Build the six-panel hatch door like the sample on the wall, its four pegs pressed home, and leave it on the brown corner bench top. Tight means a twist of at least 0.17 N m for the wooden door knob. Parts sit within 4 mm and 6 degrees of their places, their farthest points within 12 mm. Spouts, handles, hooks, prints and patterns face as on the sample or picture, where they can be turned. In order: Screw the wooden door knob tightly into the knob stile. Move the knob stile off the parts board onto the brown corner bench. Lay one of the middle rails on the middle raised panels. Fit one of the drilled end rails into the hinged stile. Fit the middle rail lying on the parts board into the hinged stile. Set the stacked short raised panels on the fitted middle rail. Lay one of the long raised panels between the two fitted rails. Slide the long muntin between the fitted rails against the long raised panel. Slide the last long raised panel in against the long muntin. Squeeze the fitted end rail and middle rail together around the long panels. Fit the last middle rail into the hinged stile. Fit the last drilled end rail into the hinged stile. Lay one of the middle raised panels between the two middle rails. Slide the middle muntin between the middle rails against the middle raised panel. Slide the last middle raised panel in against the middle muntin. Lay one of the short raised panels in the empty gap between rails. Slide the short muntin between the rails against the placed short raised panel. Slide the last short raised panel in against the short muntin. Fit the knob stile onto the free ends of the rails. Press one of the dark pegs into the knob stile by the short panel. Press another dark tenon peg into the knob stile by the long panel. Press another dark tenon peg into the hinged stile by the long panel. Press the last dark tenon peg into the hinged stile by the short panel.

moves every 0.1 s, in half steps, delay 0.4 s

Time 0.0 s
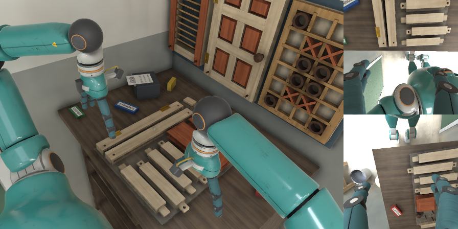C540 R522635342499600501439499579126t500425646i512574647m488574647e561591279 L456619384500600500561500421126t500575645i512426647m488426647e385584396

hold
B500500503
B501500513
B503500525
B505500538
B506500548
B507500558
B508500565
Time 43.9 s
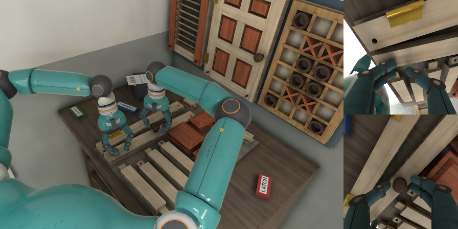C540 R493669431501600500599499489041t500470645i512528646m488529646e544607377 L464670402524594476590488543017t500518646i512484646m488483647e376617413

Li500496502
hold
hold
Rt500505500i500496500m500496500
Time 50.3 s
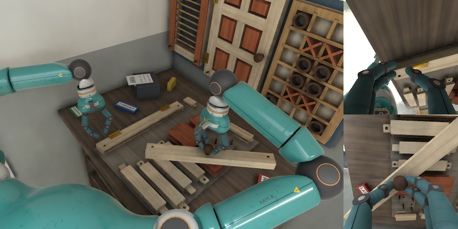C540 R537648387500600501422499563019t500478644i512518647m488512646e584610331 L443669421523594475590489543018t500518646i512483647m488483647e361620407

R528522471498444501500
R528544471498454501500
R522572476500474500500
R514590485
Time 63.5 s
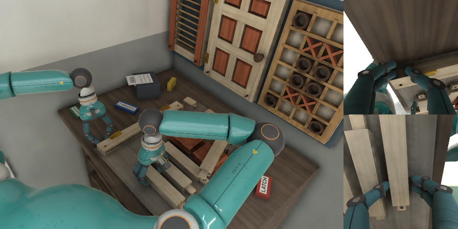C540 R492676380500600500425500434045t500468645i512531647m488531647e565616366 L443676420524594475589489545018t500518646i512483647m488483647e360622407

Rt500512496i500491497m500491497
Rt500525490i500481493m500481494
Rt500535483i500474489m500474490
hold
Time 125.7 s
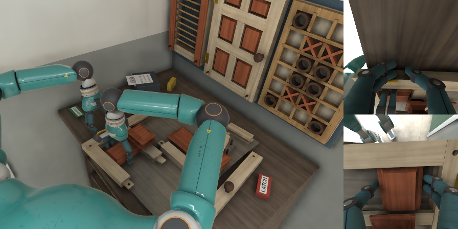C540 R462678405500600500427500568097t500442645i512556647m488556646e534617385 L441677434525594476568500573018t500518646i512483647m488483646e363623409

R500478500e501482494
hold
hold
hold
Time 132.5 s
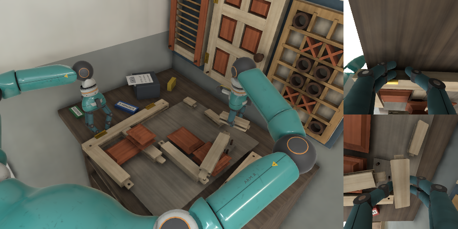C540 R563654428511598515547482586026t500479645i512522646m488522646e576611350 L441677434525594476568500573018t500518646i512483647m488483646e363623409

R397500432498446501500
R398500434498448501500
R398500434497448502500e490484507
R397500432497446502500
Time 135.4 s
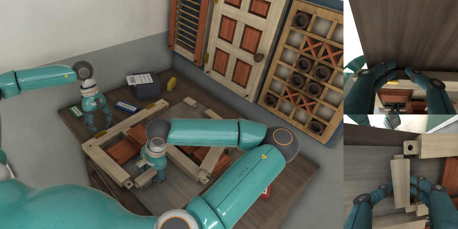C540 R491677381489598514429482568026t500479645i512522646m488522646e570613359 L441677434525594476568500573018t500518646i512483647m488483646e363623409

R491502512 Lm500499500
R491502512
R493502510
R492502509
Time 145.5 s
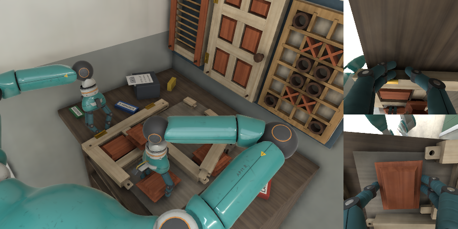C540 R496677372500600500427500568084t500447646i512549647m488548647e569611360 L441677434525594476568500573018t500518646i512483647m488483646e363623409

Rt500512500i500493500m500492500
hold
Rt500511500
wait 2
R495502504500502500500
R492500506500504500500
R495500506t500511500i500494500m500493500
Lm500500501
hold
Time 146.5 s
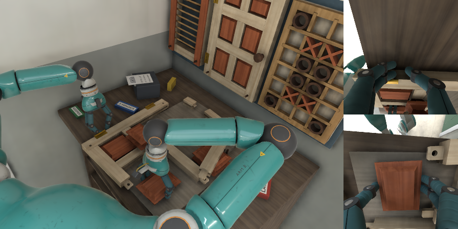C540 R496678372500600501427500568085t500446645i512548647m488548647e569611360 L441677434525594476568500573018t500518646i512483647m488483646e363623409

Rt500510501 Lm500499500
hold
hold
R498500501
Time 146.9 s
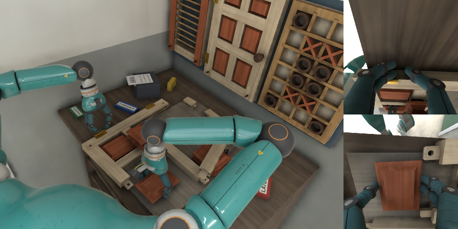C540 R495678373500600501428499570085t500446645i512549647m488548647e568611361 L441677434525594476568500573018t500518646i512483647m488483647e363623409

R497502502499502498500
R495502504t500512500i500493500m500492500
R495500506
R493500508
R492502509t500511500
R492502509
R492500509
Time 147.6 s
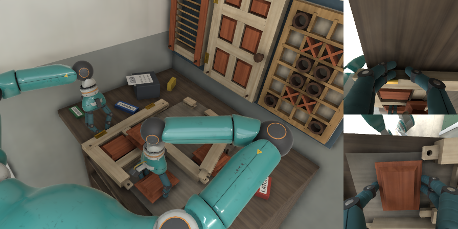C540 R494678374501600500429500570085t500446646i512548647m488548647e567611362 L441677434525594476568500573018t500518646i512483647m488483646e363623409

R490500507
R490502507m500493500
R492502509t500510500i500494500
R493500508
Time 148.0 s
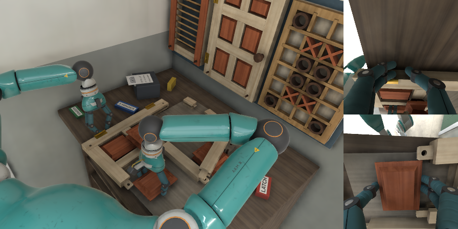C540 R492678375501600500429500570085t500446646i512548647m488548647e566611364 L441677434525594476568500573018t500518646i512483647m488483646e363623409

R493500508
R492502509 Lm500501500
R492502509
R492500509
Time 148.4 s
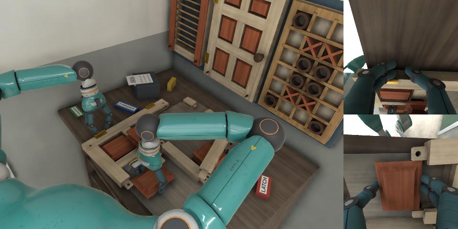C540 R490678377500600500429500570085t500446646i512548647m488548647e564612366 L441677434525594476568500573018t500518646i512483647m488483646e363623409

R492500509
R493502508
R493500508
R492500509
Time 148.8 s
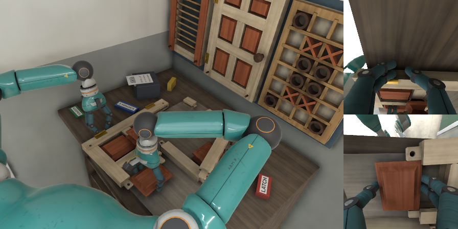C540 R489678379500600500429500570085t500446645i512548647m488548647e562612367 L441677434525594476568500573018t500518646i512483647m488483646e363623409

R493502508 Lm500500501
R495502504
hold
R500500500 Lm500499500
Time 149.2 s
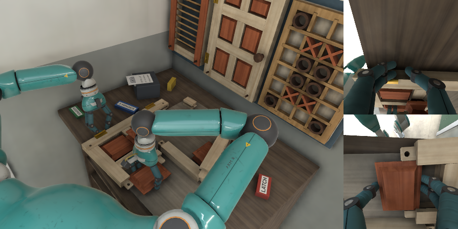C540 R487678381500600500429500570085t500446645i512548647m488548647e560612369 L441677434525594476568500573018t500518646i512483647m488483647e363623409

hold
R500502500t500507500i500496500m500495500 Lm500499499
Rt500502500i500499500m500499500
Rt500499500i500501500m500501500
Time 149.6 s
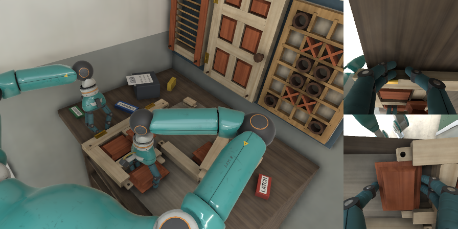C540 R486678382500600500429500570085t500446645i512548647m488548647e559612370 L441677434525594476568500573018t500518646i512483647m488483647e363623409

Rt500498500i500502500m500502500
Rt500497500i500504500m500503500
Rt500496500i500505500m500506500
Ri500506500m500506500
Rt500499500m500505500
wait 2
R500498500501500502500
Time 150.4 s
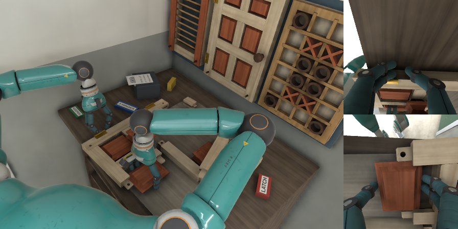C540 R486678382501600500429500570094t500442645i512553647m488553647e559612370 L441677434525594476568500573018t500518646i512483647m488483646e363623409

R502496499508500507500 Lm500500501
R502494496511500512500
R505490494516498518500
R505488494521498522500 Lm500501500
R505488494521500522500e547500450
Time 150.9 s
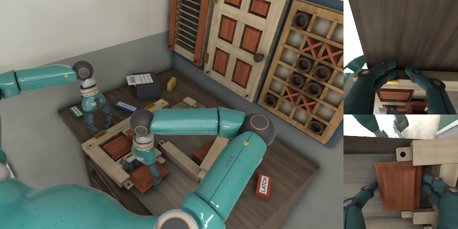C540 R486678382499600501429499570097t500442645i512556647m488556647e560612370 L441677434525594476568500573018t500518646i512483647m488483646e363623409

R499490496516500521500e536498455
R487494500503500518500e520508480
R478498504491500514500e504512502 Lm500500499
R473500508486500515500t500501500
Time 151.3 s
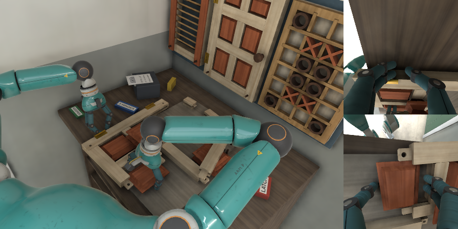C540 R487676381486598515430479568097t500442645i512556647m488556647e568613362 L441677434525594476568500573018t500518646i512483647m488483647e363623409

R472502506485500514500
R472502503485500514500
R474502505487500512500
R475500514492500509500
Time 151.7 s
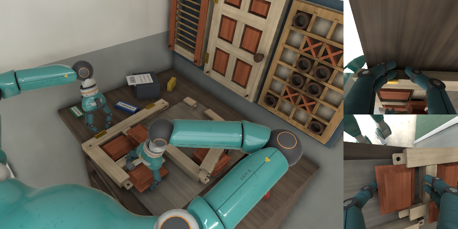C540 R483674381473595515433470568098t500441645i512556647m488556647e572614357 L441677434525594476568500573018t500518646i512483647m488483647e363623409

R476500518 Lm500500501
R477500520t500502501
R480500520
R483500518
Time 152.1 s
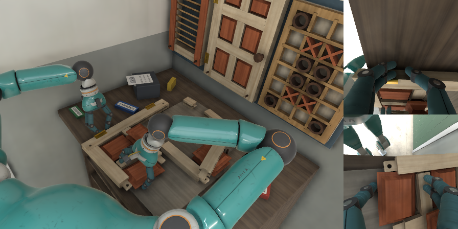C540 R477675382464593505436471571097t500442645i512556647m488556647e571617360 L441677434525594476568500573018t500518646i512483647m488483646e363623409

R485500516t500504501
R485500516t500505501
R486500515t500506501
R493502510 Lm500499500
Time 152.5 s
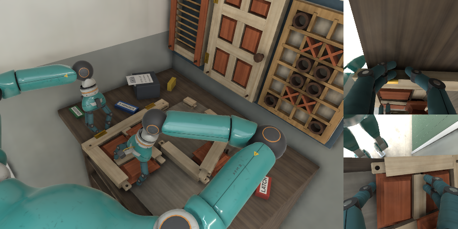C540 R472674386464593504436472572099t500440645i512556647m488556647e567618365 L441676434525594476568500573018t500518646i512483647m488483647e363623409

Rt500507501
R500500503
Rt500508501
hold
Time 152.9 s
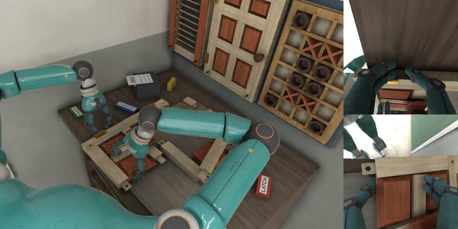C540 R469674389464593504436472572100t500439645i512556647m488556647e564618368 L441677434525594476568500573018t500518646i512483647m488484647e363623409

Rt500509501
R501500502t500509501
R511500492t500510501
R520500487
R527500500
R532500516t500500499 Lm500498501
R532500523t500495499e522500479
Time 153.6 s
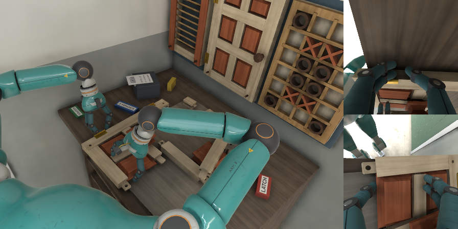C540 R470674388464593504436472572097t500442646i512556647m488556647e564619368 L441677434525594476568500573018t500518646i512483647m488484646e363623409

R531500524t500493499e517500482
R527500522e510500487
R519500518t500497500
R506500515 Lm500499500
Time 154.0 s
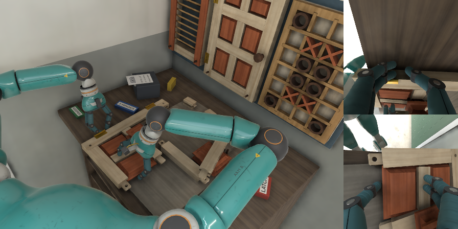C540 R476674390463593505436471571090t500449646i512556647m488556647e568619364 L441677434525594476568500573018t500518646i512483647m488483647e363623409

R496500511
R492500509
R490500510
R490500510
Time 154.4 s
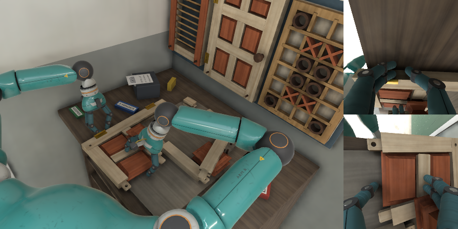C540 R481674394463593505436471572096t500443645i512556647m488556647e571619361 L441677434525594476568500573018t500518646i512483647m488483647e363624409

R492500509
hold
R497500502t500504501
hold
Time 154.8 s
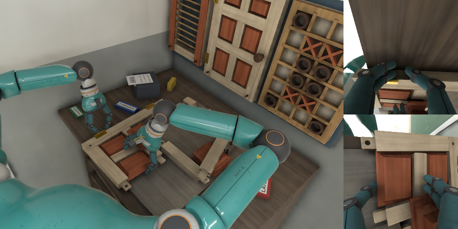C540 R479674397464593505436471571098t500441645i512556647m488556647e569620363 L441677434525594476568500573018t500518646i512483647m488483647e363623409

Rt500505501
Rt500505501 Lm500500499
Rt500506501
hold
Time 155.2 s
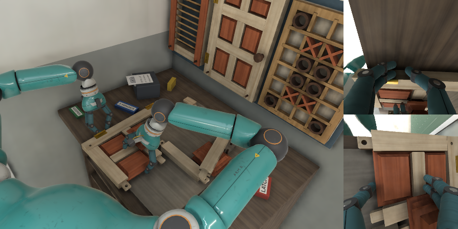C540 R479674398464593505436472572100t500439645i512556647m488556647e568620364 L441677434525594476568500573018t500518646i512483647m488482647e363623409

R501500494t500500501i500506500m500506500
R507496480t500490501i500514500m500514500 Lm500500501
R516488461t500484500i500517500m500516500
R528468444m500512500 Lm500501501
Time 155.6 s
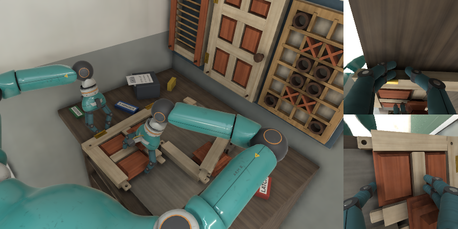C540 R479674398464593505436472571098t500441645i512556647m488556647e568620364 L441677434525594476568500573018t500518646i512483647m488482646e363623409

R534454439500496500500t500492499m500506500
R528466457504474495500
R513484480507452490500
R504498495507442490500e483498520
